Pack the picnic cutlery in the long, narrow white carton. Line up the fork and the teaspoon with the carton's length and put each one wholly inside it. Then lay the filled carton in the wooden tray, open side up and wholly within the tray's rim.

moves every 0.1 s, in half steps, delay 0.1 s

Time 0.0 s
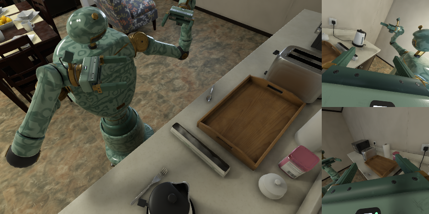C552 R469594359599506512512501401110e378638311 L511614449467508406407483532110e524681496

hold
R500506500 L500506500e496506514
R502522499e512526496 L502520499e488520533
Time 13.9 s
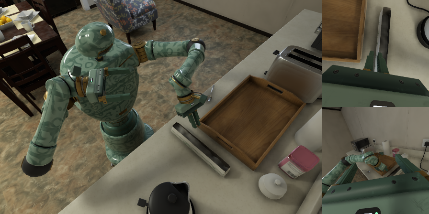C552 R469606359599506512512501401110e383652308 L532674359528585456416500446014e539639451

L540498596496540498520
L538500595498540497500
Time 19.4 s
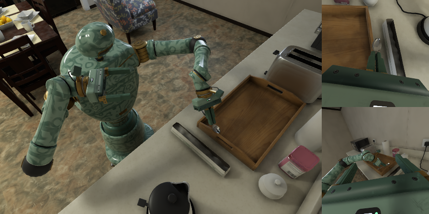C552 R469606359599506512512501401110e383651308 L546676352529578445411500453004e540643454

L483504411500464500500
L482506410500466500500
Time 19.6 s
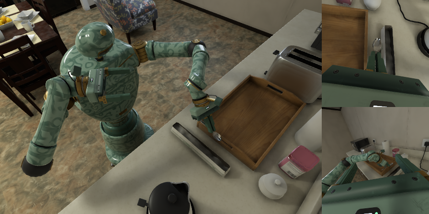C552 R469606359599506512512501401110e383651308 L545676345534579448416500445004e539642448

L482514420499476498500
L485522433499486498500
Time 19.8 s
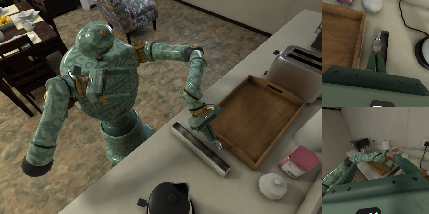C552 R469606358599506512512501401110e383651308 L543677335540579453423500436004e534640436

L490528459
L495528481
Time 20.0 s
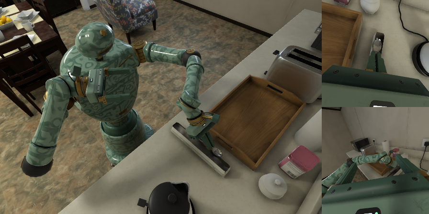C552 R469606358599506512512501401110e383651308 L541679329542578454426500433004e530641427

L499520496
hold
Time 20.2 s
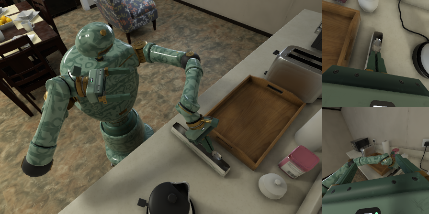C552 R469606359599506512512501401110e383651308 L541682327542578454426500433004e528643425

hold
hold
L501508502505504506500
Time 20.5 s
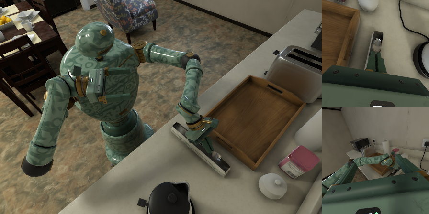C552 R469606358599506512512501401110e383651308 L541683327542578454426500433004e529643425

L501518502512506511500
L503530500519506518500
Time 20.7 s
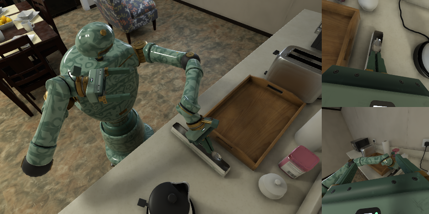C552 R469606359599506512512501401110e383651308 L541683328541579455425500434004e528644425

L500536500525502521500
L500536500526500523500
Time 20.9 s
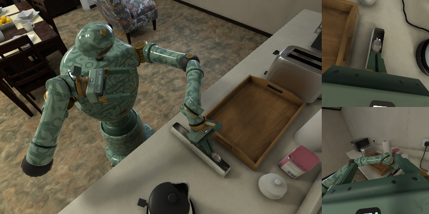C552 R469606359599506512512501401110e383651308 L542686328535584459424500435004e527644423

L498530501523500520500
L498520501516500513500
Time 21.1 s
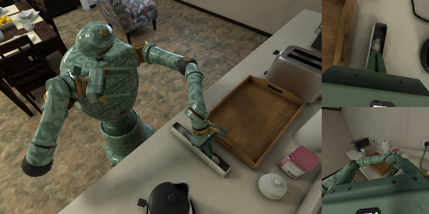C552 R469606358599506512512501401110e383651308 L542691327525592470424500435004e522645416

L498512501509500508510
L500504500504500502507
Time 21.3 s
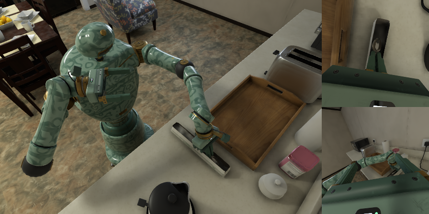C552 R469606358599506512512501401110e383651308 L542693327521594474424499435004e520646413

hold
L500498503500500500500
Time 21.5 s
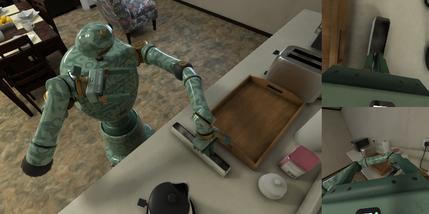C552 R469606359599506512512501401110e383651308 L542694327521595475424500435011e519646413

L500498503
hold
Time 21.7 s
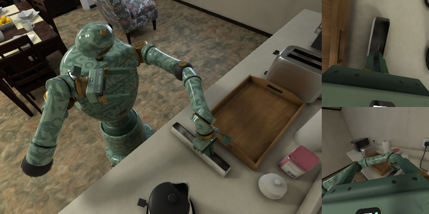C552 R469606358599506512512501401110e383651308 L542694327520595475424500435011e519646413

hold
L498468501
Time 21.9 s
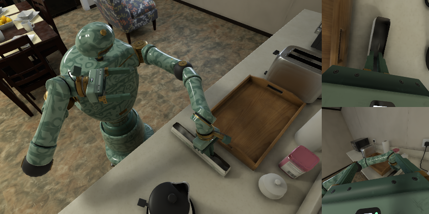C552 R469606359599506512512501401110e383651308 L542694328520595475424499435011e519646413

L497440502499500498500
L487434513491500492500
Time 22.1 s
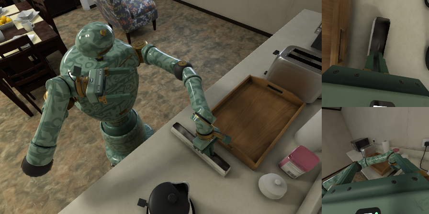C552 R469606358599506512512501401110e383651308 L542690327520595475424500435011e519642413

L474452528483498485500
L469474538477496480500
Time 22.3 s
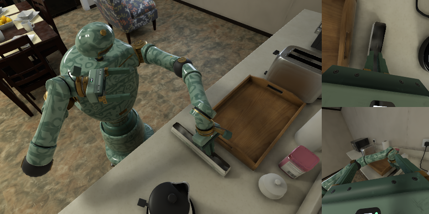C552 R469606358599506512512501401110e383651308 L540683329524593472424500435011e523639419

L466490540474498477537
L464500539474498477500
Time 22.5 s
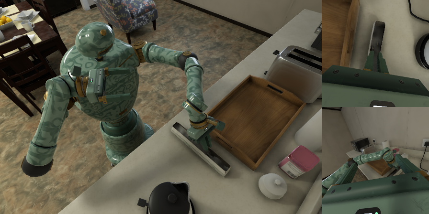C552 R469606359599506512512501401110e383651308 L538681332530589466425500434011e526639423

L467502536478498479540
L469504532484498487540
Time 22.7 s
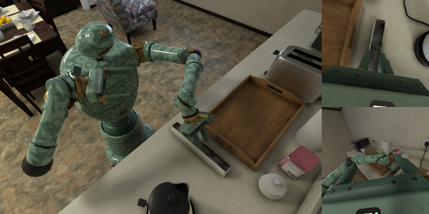C552 R469606358599506512512501401110e383652308 L533681337539581456425500434053e532640432

L472504530492500493500
L482502519
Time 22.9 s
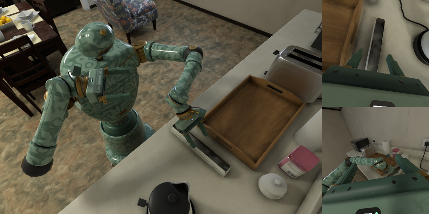C552 R469606359599506512512501401110e383651308 L530682340543577452425500433084e533640435

hold
L498500501
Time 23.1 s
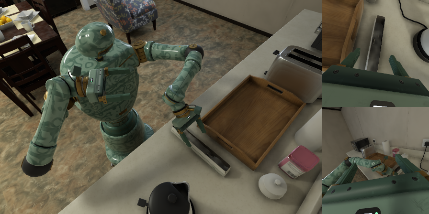C552 R469606359599506512512501401110e383651308 L529682342543576452425500434084e534640435

hold
L500504500500500500496
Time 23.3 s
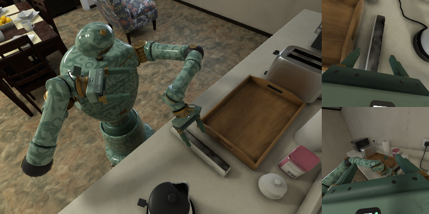C552 R469606358599506512512501401110e383651308 L529682342543577452425500434084e534640435

L505522493500498500500
L511544488501498502495
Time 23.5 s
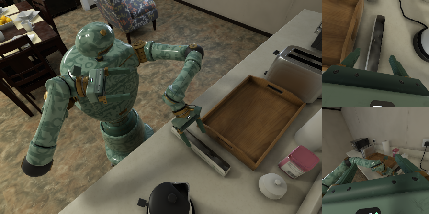C552 R469606359599506512512501401110e383651308 L529682342543577452425500434081e534640435

L513554487501498502500
L511548488
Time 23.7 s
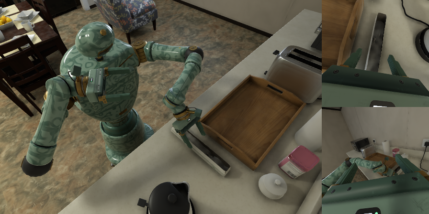C552 R469606359599506512512501401110e383651308 L530687341543577453426500433076e534642434

L508538491
L506528495
